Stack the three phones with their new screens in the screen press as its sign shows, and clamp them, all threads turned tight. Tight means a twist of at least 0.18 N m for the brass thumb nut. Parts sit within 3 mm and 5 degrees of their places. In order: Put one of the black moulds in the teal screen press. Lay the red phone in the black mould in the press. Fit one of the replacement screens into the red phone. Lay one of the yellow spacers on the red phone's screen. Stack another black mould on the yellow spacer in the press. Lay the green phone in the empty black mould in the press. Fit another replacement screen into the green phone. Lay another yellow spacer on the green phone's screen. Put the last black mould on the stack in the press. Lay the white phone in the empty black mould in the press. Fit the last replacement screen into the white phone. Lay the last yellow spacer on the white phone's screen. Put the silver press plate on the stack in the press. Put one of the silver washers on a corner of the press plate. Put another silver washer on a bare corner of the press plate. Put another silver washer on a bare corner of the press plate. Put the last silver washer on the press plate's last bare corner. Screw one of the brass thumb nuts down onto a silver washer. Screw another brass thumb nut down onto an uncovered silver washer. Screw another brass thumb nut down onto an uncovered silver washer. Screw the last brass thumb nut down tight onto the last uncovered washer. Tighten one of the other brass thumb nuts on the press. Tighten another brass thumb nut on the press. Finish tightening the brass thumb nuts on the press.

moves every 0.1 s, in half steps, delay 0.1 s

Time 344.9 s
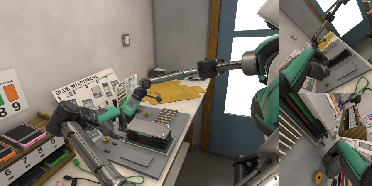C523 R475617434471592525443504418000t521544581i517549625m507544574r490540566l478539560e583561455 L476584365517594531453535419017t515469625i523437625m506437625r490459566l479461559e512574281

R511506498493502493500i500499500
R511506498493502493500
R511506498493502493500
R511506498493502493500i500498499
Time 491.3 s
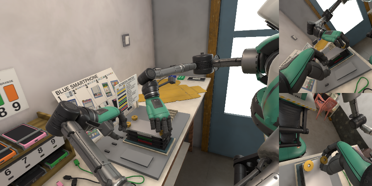C523 R514597382500600499529499404024t515525624i524564626m506564626r490541566l478540559e573553448 L476584365517594531453535419017t515469625i523437625m506437625r490459566l479461559e512574281

R501500502500522500500t503532489i498487495m500489494
R500500500498532501500t504532488i498485495m500487494r500500497l501500497
R500500500498536501500i498484494m499486494r500500497
R499498498500536500500t506531488r500500497l500500498
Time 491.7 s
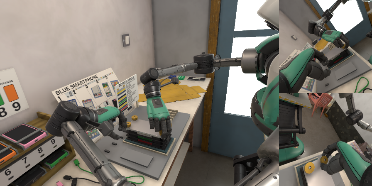C523 R514598382500600499516499401020t513529624i524563625m506564625r490540563l479540557e576553451 L476584365517594531453535419017t515469625i523437625m506437625r490459566l479461559e512574281

R499498498500528500500m499485493r500500497l500500498
R499498498500520500500t508531488r500500497l500501498e512490512
R499498498500514500500
R499498498500512500500t509531488r500501497l500501498
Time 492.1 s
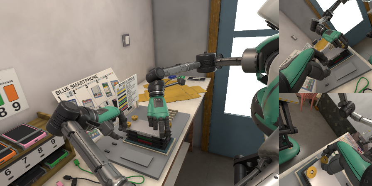C523 R514598382499600499497499400019t511529624i525562625m506564625r490540560l479540555e580553455 L476584365517594531453535419017t515469625i523437625m506437625r490459566l479461559e512574281

R499500498500512500500
R499498498500514500500
R499498498501524502500t510531488r500501498l500501498
R499498498501532502500
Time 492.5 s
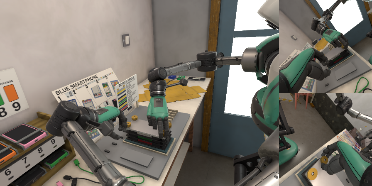C523 R514598382500600499487499401019t512529624i525562625m506564625r490541557l478541552e581552456 L476584365517594531453535419017t515469625i523437625m506437625r490459566l479461559e512573281

R499498498500538500500
R499498498500538500500t510532488r499502499e517482516
R497498499500538500500
R497498499500536500500
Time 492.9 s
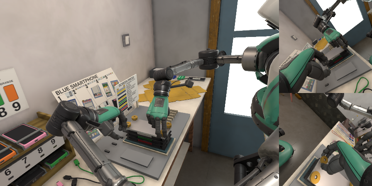C523 R514598382499600500463499407019t512529624i525562625m506564625r490542556l478542551e584550459 L476584365517594531453535419017t515469625i523437625m506437625r490459566l479461559e512573281

R499498498500530500500
R499498498498520501500
R499498498498514501500t512532487
R498498501500514500500
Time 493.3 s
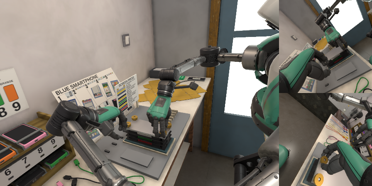C523 R514598382499600500446499416019t512529624i525562625m506564625r490543555l478542551e586547461 L476584365517594531453535419017t515469625i523437625m506437625r490459566l479461559e512573281

R497498499502514499500
R499498498500514500500e501486502
hold
hold
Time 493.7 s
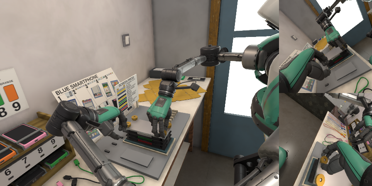C523 R514598382500600500438500421019t512529624i525562625m506564625r490543555l478542551e587546461 L476584365517594531453535419017t515469625i523437625m506437625r490459566l479461559e512574281

Rt513532487i496485494
hold
Rt511525492i497488496m499489496
Rt504509498i499496499m500496499
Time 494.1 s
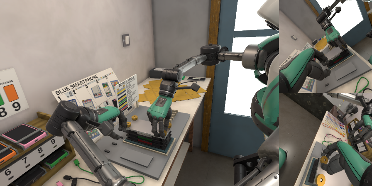C523 R514598382500600499437499422019t512528624i525562625m506564625r490543555l478542551e587545461 L476584365517594531453535419017t515469625i523437625m506437625r490459566l479461559e512574281

Rt500499500i500501500m500501500
Rt500499500i500501500
Rt501499500i500502500m500502500
Rt501499500i500502500m500502500
Rt502495500i500507500m500506500r500499501l500499501
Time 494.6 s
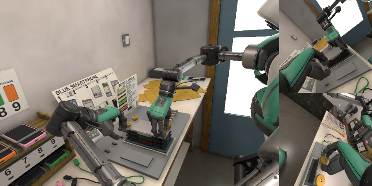C523 R514598381499600499437499422025t511525625i526564625m506566625r490543555l478542551e587545461 L476584365517594531453535419017t515469625i523437625m506437625r490459566l479461559e512574281

Rt503494500i499508500m500506500r500499502
R500500500t503496500m500504500r500498506l501498505
Rt502499500i499503500r500499504l501499504
Rt501501500r500499507l501499506
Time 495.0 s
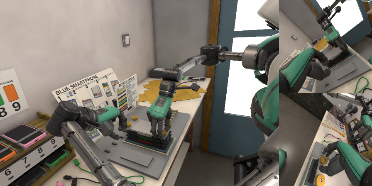C523 R514598381499600499437499422037t514520625i525572625m506572625r490541559l478540554e587545461 L476584365517594531453535419017t515469625i523437625m506437625r490459566l479461559e512574281

Ri499500500r500499505
R501496502t500501500l500499504
R499480503502498499500r500500502l500500502
R491464508502494499500r500500501
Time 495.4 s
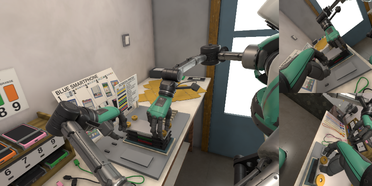C523 R514597382500600499437499422036t515521625i524572625m506572625r490540565l478539559e587545461 L476584365517594531453535419017t515469625i523437625m506437625r490459566l479461559e512574281

R465468519500484500500
R441484534500474500500
R425496541500466500500
R419496545500464500500
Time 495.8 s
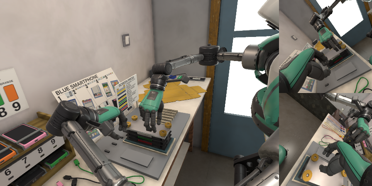C523 R506592387500600500448500414035t515521625i524572625m506572625r490540566l478539560e584545459 L476584365516594531453535419017t515469625i523437625m506437625r490459566l479461559e512574281

R419496545501464502500
R422496545501466502500
R426496543499468503500
R431498540499470503500
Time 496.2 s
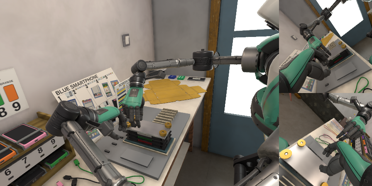C523 R489591396500600499471499404035t515521625i524572625m506572625r490540566l478539560e573549449 L476584365516594531453535419017t515469625i523437625m506437625r490459566l479461559e512574281

R444508532501476502500
R462520523503482501500
R479528515503490501500
R491528508
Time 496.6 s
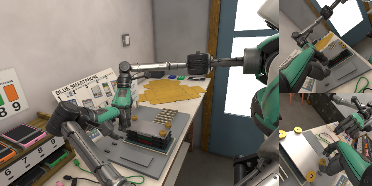C523 R479594401499600499487498401035t515521625i524572625m506572625r490540566l478539560e562548432 L476584365517594531453535419017t515469625i523437625m506437625r490459566l479461559e512574281

R498520504
R501510502
hold
hold
